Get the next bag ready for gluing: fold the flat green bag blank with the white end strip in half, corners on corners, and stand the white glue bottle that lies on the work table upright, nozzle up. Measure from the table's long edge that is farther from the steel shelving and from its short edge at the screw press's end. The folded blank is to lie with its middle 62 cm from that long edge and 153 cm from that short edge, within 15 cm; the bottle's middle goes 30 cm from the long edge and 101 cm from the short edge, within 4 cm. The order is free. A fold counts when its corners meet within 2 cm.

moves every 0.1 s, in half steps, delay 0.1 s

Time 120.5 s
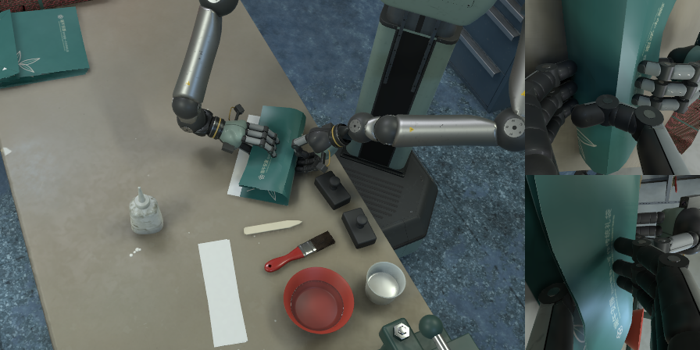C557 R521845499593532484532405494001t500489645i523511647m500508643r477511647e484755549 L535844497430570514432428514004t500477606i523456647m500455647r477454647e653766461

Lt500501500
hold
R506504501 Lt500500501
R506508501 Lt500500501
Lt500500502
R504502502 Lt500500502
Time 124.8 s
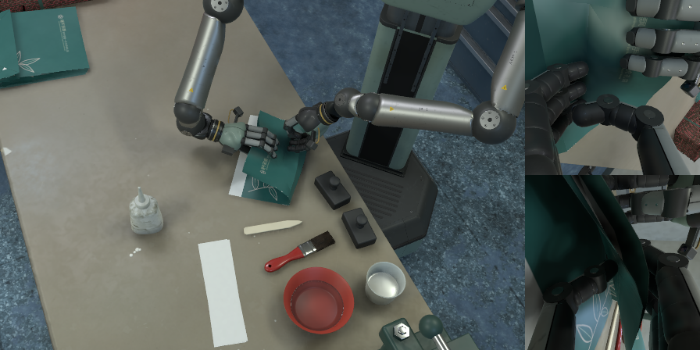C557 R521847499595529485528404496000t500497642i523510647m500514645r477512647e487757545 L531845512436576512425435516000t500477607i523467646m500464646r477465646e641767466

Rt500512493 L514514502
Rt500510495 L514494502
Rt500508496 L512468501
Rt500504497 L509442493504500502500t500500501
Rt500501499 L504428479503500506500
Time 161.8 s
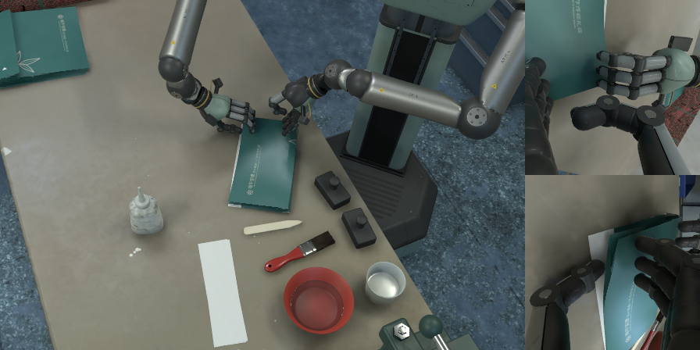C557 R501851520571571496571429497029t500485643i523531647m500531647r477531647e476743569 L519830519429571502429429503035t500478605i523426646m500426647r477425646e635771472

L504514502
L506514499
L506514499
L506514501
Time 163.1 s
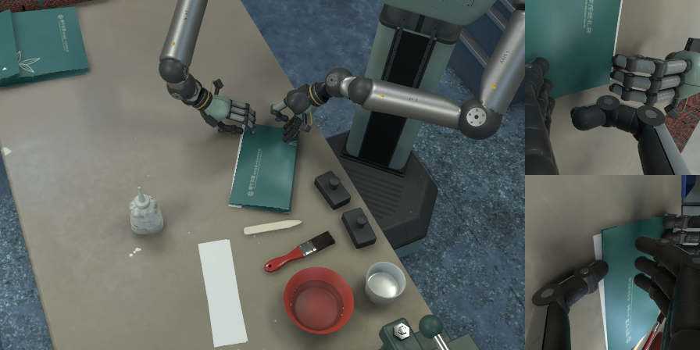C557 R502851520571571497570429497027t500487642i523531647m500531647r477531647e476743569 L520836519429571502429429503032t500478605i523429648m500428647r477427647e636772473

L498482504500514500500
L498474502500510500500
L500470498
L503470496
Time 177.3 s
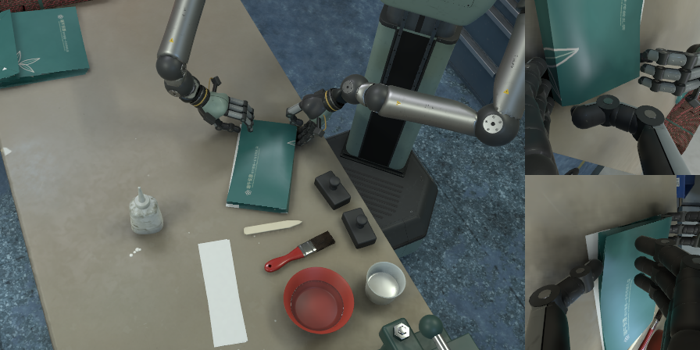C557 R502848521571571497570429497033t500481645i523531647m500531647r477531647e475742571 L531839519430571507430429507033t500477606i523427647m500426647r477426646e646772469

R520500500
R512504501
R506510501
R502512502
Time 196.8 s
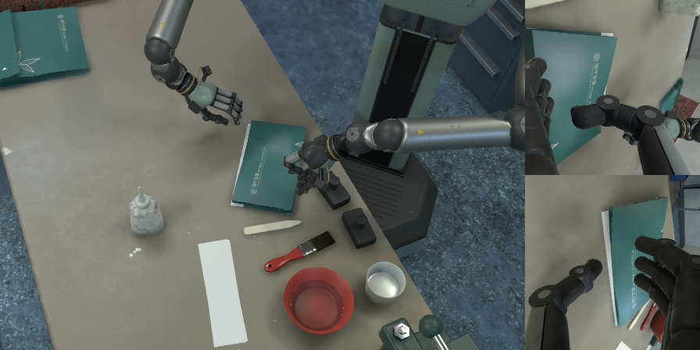C557 R491840521570570489570429490034t500480645i523531647m500531647r477531647e473735574 L527823467430571505429430504033t500478606i523427647m500427647r477426647e653756454

hold
R508496499500506502500 L512488499
R515490490500516502500 L531468492
R520486485500526502500 L550450484500498502500
R528482481500532502500 L560442481
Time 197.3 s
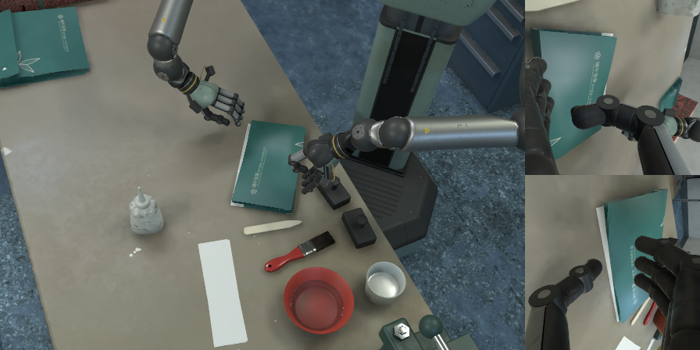C557 R494839518568571482569430482034t500480645i523531647m500531647r477531647e473732580 L533817465429571504429429504033t500478606i523427647m500427647r477426647e659753452

R530480478500536502500 L568444482500496500500
R529480476500536500500 L575452483500490500500
R529482476498538500500 L581464484500484500500
R529482476498538502500 L585476486500478500500
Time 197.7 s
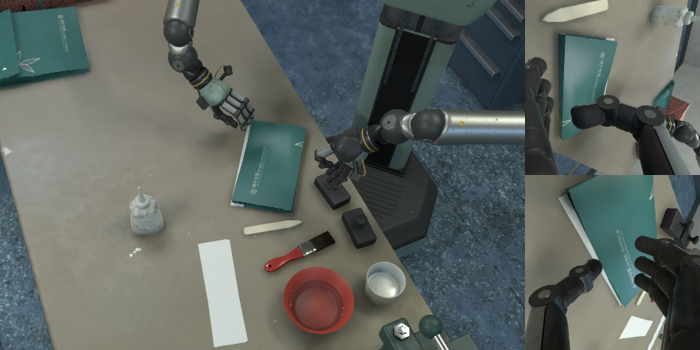C557 R501835512559572463560430461034t500480645i523531647m500531647r477531647e474726590 L551807460429571497429429497033t500478606i523427647m500427647r477426647e675748449

R530486478500536502500 L589482487500476500500
R530494478500536500500 L589484489500476500500
R529502476500536500500 L587484488500474500500
R527506477500536502500 L587484488500474500500
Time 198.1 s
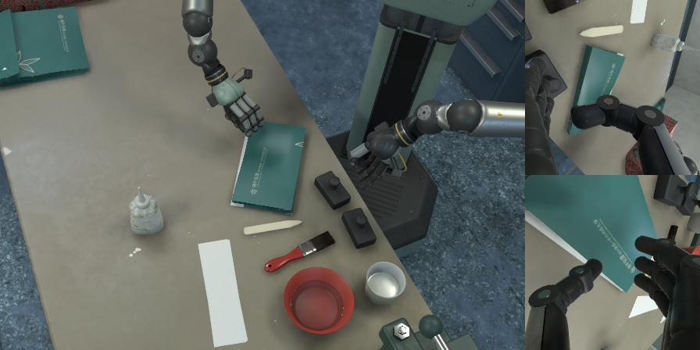C557 R506834507548572451550431447034t500480645i523531647m500531647r477531647e474722594 L568804458431571485431429485033t500478606i523427647m500427647r477426647e693746452

R527510475500538502500 L589484487500474500500
R527510477500536502500 L587484488500474500500
R529510476500536502500 L581486490500476500500e566474526
R531512474500536500500 L568488492500480500500
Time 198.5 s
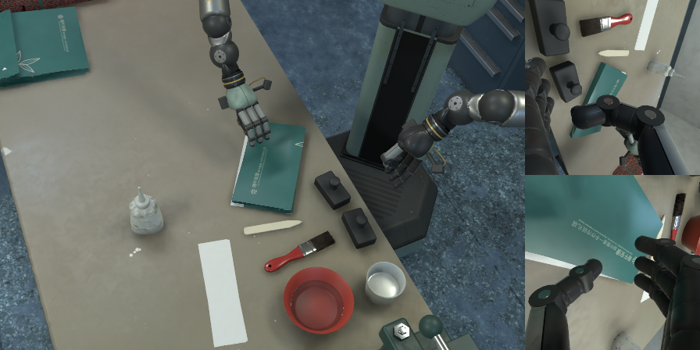C557 R511836501532573440534432435034t500480645i523531647m500531647r477531647e474725593 L587800454435571472435429472033t500478606i523427647m500427647r477426647e710742458

R529512474500536500500 L546490495500488500500
R529512474500538502500 L522496497500494500500
R527510475500538502500 L506498499
R527510475500536502500
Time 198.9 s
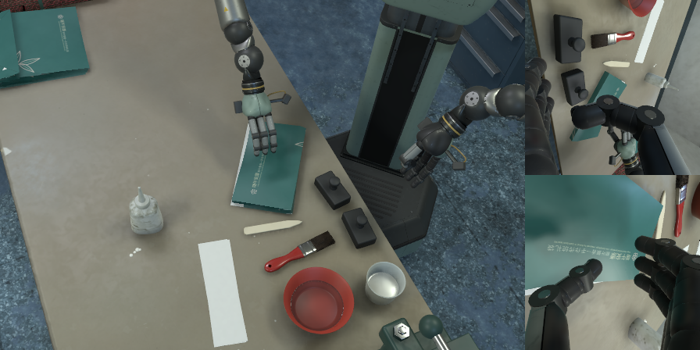C557 R517839494512574434512433427034t500480645i523531647m500531647r477531647e475733590 L593799453437571468436430468033t500478606i523427647m500427647r477426647e715740460

R525510477500532502500
R522508483500526502500
R515504488500518502500
R507500495500508500500
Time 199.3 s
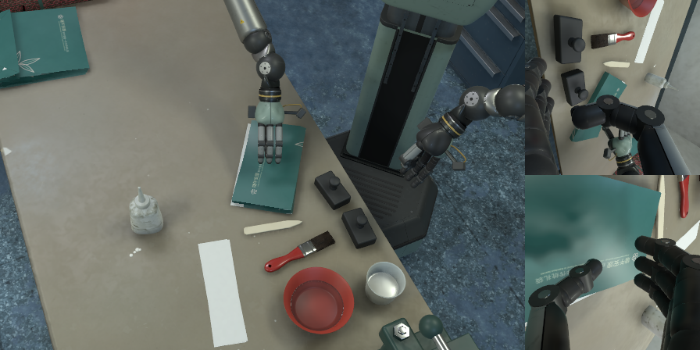C557 R520841491500574433500433426034t500480645i523531647m500531647r477531647e477742587 L593799453437571468436430468033t500478606i523427647m500427647r477426647e715740460

R504500500500502500500
hold
R500498502
hold
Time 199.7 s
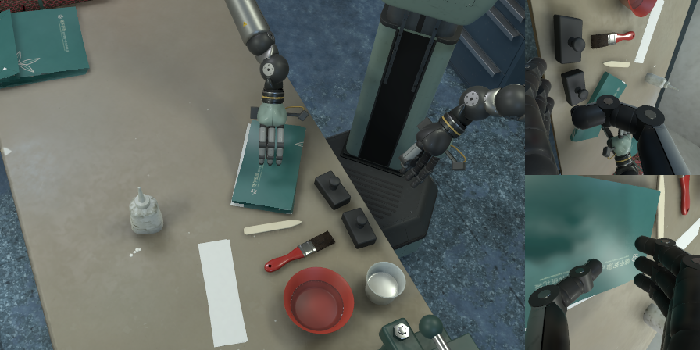C557 R521841490500574433499433426034t500480645i523531647m500531647r477531647e478743587 L593799453437571468436430468033t500478606i523427647m500427647r477426647e715740460

hold
R500498500
L502500500
hold
hold
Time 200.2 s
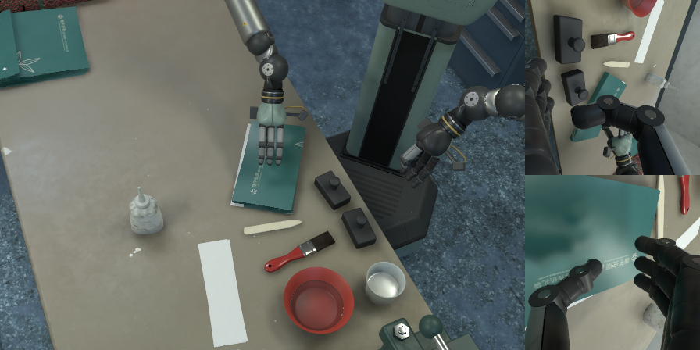C557 R520841490500574433499433426034t500480645i523531647m500531647r477531647e478743587 L593799453437571469436430468033t500478606i523427647m500427647r477426647e715740460

hold
R500514502
R500528502
R502530502
R502522502 L500498502
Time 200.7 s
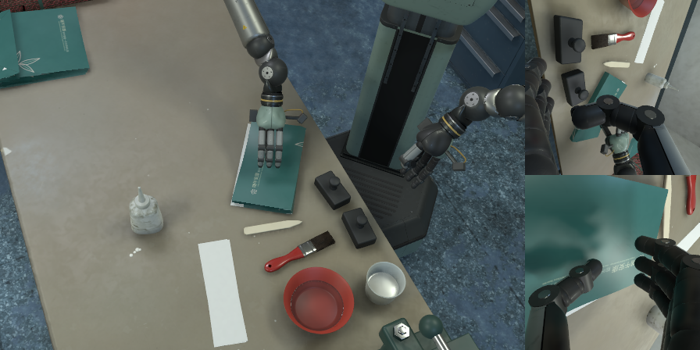C557 R520847490500574433499433426034t500480645i523531647m500531647r477531647e479746586 L593799453437571468436430468033t500478606i523427647m500427647r477426647e715740460

R502518502
R499514506
R487508526500504500500
R473502547500510500500
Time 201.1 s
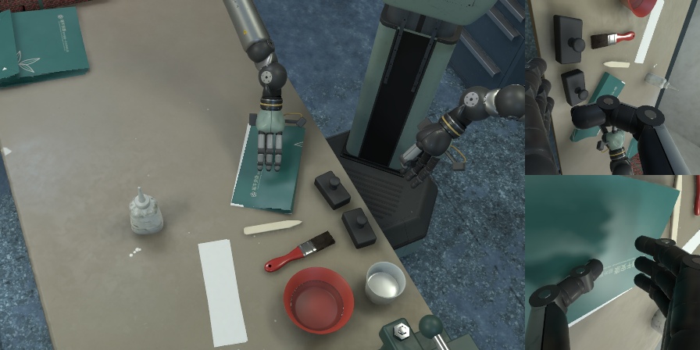C557 R519849492499574433498433426033t500481645i523531647m500531647r477531647e479747587 L593799453437571468436430468033t500478606i523427647m500427647r477426647e714740460

R465500563500512500500
R462500571500514500500
R460500571498514500500
R462498567498514502500
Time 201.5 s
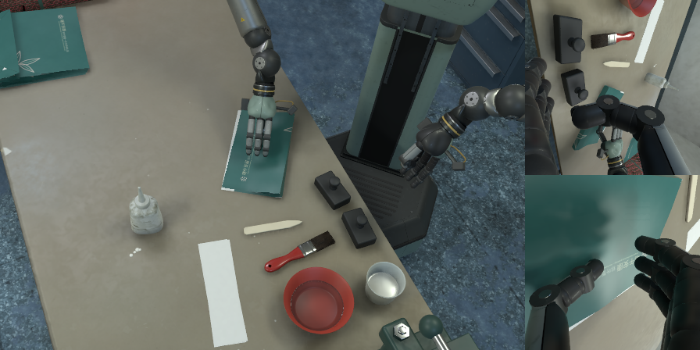C557 R511849507493574434491433426032t500481645i523531647m500531647r477531647e478740593 L593799453437571468436429469033t500478606i523427647m500427647r477426647e714740460

R460500571500514502500
R460500571500514500500
R460498567500514500500
R460500571500514500500
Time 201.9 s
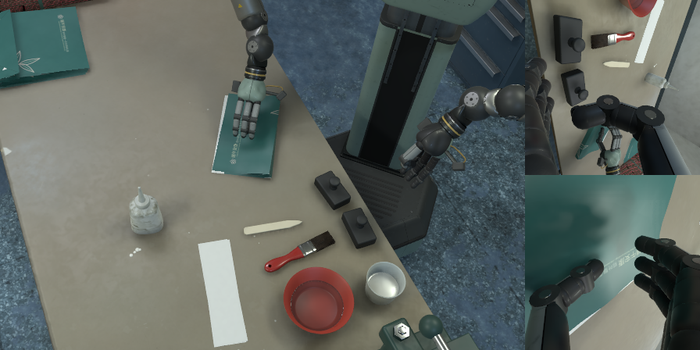C557 R502849522485575435483433427032t500481645i523531647m500531647r477531647e478733598 L593799453437571469436430468033t500478606i523427647m500427647r477426647e714740460

R462500569498514500500
R460500571498514502500
R460500571500514502500
R462498567500514500500
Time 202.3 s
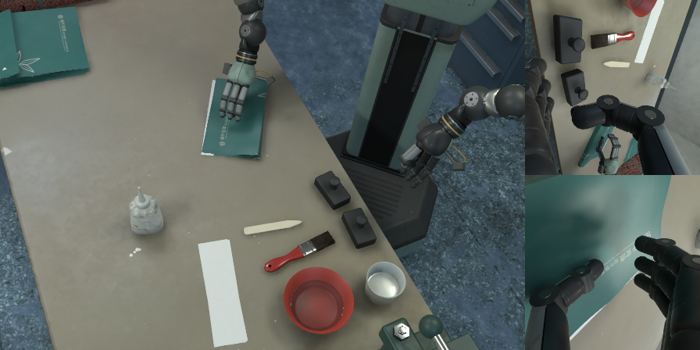C557 R491849539477574437475433430032t500481645i523531647m500531647r477531647e477729600 L593799453437571468436430469033t500478606i523427647m500427647r477426647e714740460

R460498569500514500500
R462500569500514500500
R460500569500514502500
R462498567500512502500
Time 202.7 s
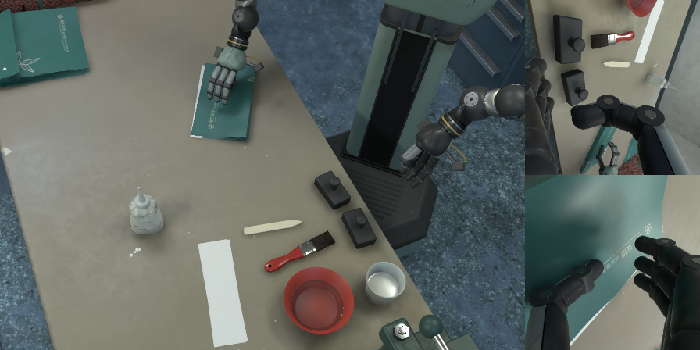C557 R484849553472575440468433433032t500481645i523531647m500531647r477531647e477726602 L593799453437571468436430469033t500478606i523427647m500427647r477426647e714740460

R462498569500514500500
R460500569500514500500
R462500567498514502500
R462500569500514502500
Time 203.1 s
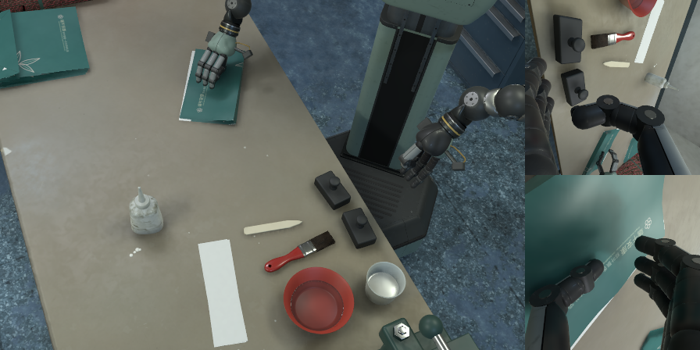C557 R475849568466574442462433436032t500481645i523531647m500531647r477531647e478725603 L592799453437571469436430469033t500478606i523427647m500427647r477426647e714740460

R462500569500514500500
R460498567500514500500
R462500569500514500500
R463498565500514502500
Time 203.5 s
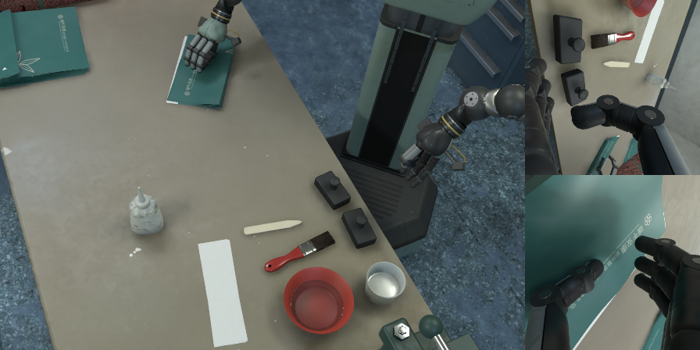C557 R465850585460575447454433441032t500482644i523531647m500531647r477531647e479726605 L592799453437571469436430469033t500478606i523427647m500427647r477426647e714740460

R468498556500512502500
R475498543500508502500
R489500524
hold
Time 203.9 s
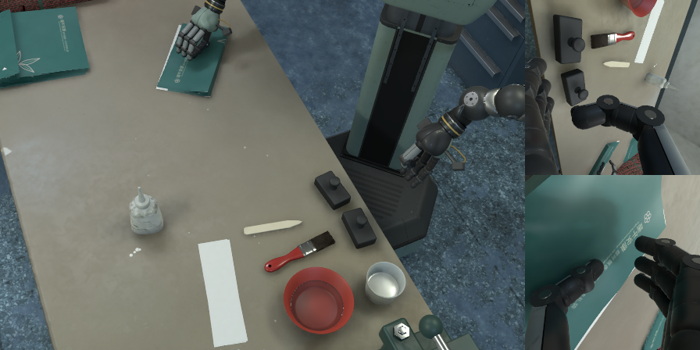C557 R460849592457574449452433443032t500482644i523531647m500531647r477531647e479727606 L592799453437571468436430469033t500478606i523427647m500427647r477426647e714740460

hold
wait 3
R504500500
hold
hold
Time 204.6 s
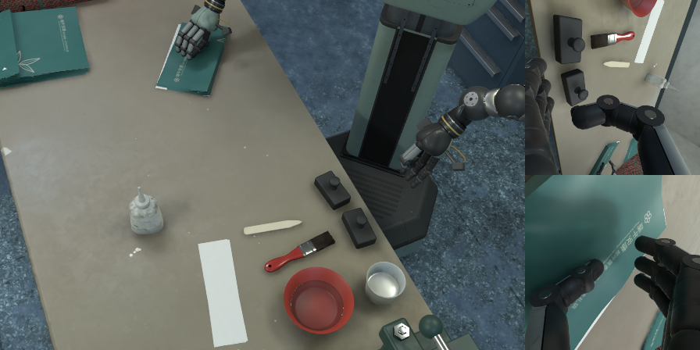C557 R461850592457574449452433443032t500482644i523531647m500531647r477531647e479727606 L592799453437571468436430469033t500478606i523427647m500427647r477426647e714740460

hold
R502476502
R502454500500502500500
R503444496500504500500
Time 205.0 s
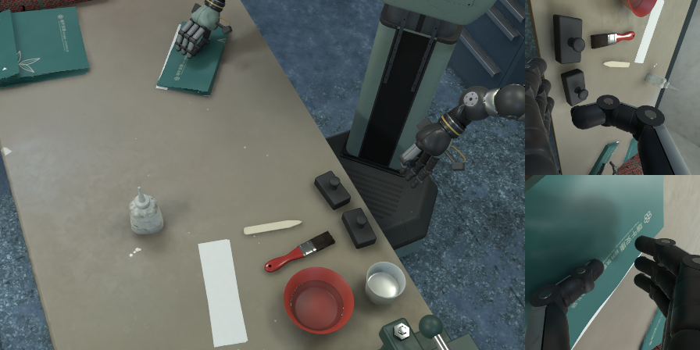C557 R461845592456574449451433444033t500481645i523531647m500531647r477531647e478723605 L592799453437571468436430469033t500478606i523427647m500427647r477426647e714740460

R505446487500508500500
R507450473500518500500
R509452457498528500500
R510456450498534500500
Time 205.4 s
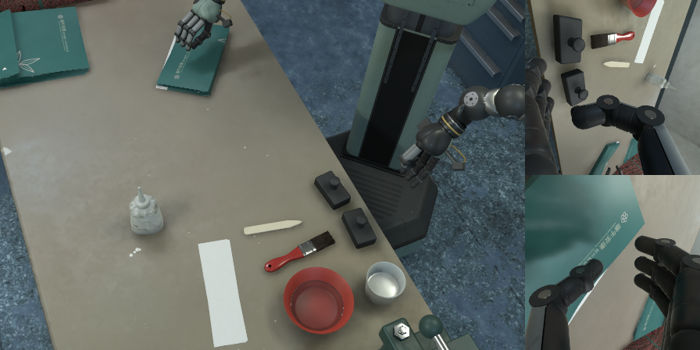C557 R462833585449574457443433453033t500481645i523531647m500531647r477531647e476712602 L592799453437571468436430468033t500478606i523427647m500427647r477426647e714740460

R510458448500538500500e499452492
R512460448500536500500e502454496
R512460450498534500500
R511464458500530500500
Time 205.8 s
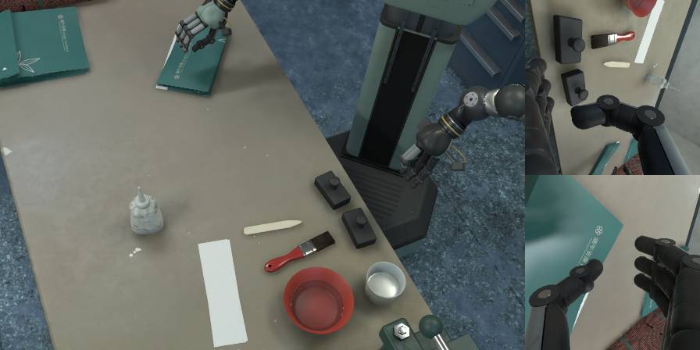C557 R463825575440574471433433468033t500481645i523531647m500531647r477531647e476702600 L593799453437571468436430468033t500478606i523427647m500427647r477426647e714740460

R506472469500522500500
R504484483500512500500
hold
hold
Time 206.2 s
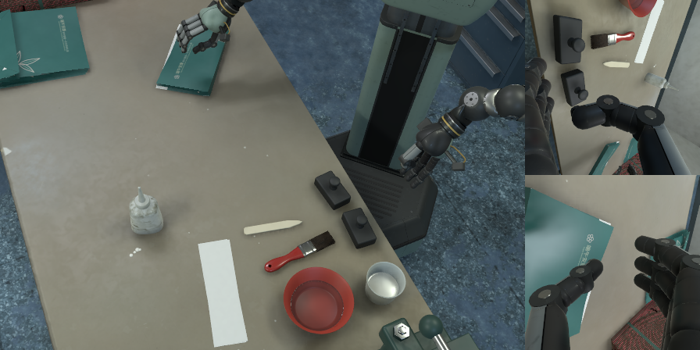C557 R464822571437575478430433475033t500481645i523531647m500531647r477531647e477699600 L592799453437571468436430469033t500478606i523427647m500427647r477426647e714740460

hold
R505494473500494500500t500490500i500497500m500497500r500497500 Lt500528529i500531500m500531500r500531500
R507488445500490500500t500486500i500501500m500500499r500501500 Lt500564538i500528500m500528500r500529500
R508484433500488500500t500484500i500504500m500504500r500504500 Lt500568534i500518499m500518499r500519499
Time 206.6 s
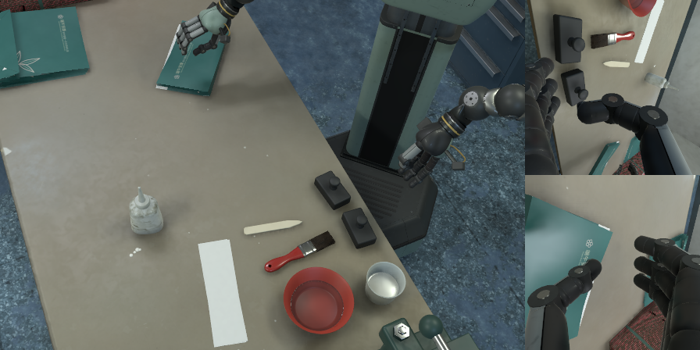C557 R464821563439575475431434472041t500472645i523531647m500530646r477530647e477698599 L592799453437571468436430468039t500508637i523452648m500452648r477452647e714740460

R508484429500486500500t500485500i500508500m500509500r500509500 Lt500557516i500499499m500499499r500499499
R507484427500486502500t500487500i500511500m500511500r500511500 Lt500535502i500492499m500492499r500491500
R507482425498486500500t500487500i500512500m500512500r500512500 Lt500522498i500489500m500489500r500489500
R508484429500486500500t500487500i500512500m500512500r500512500 Lt500517498i500488499m500488499r500489499
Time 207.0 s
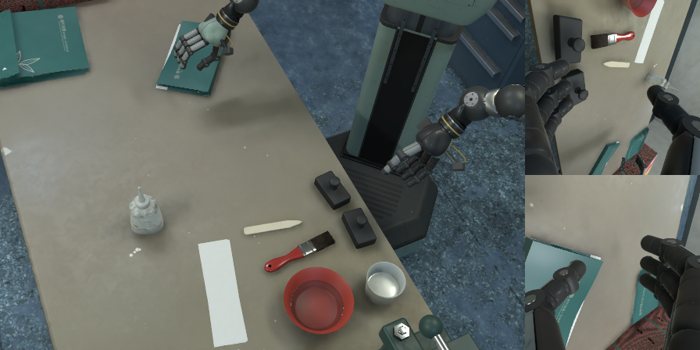C557 R465818548441574469434433466065t500459645i523541647m500541647r477541647e477696599 L592799453437571468436430469089t500553646i523446647m500446647r477445647e714740460

R507484427500486500500t500487500i500512500m500512500r500512500 Lt500515499i500488499m500488499r500489499
R507484427500486500500t500487500i500512500m500511500r500511500 Lt500514500i500489500m500489500r500488500
R507482427500486500500t500487500i500512500m500511500r500511500 Lt500513500m500489500r500492501
R507482427500486500500t500487500i500511500m500511500r500511500 Lt500510500i500492500m500492500r500492500
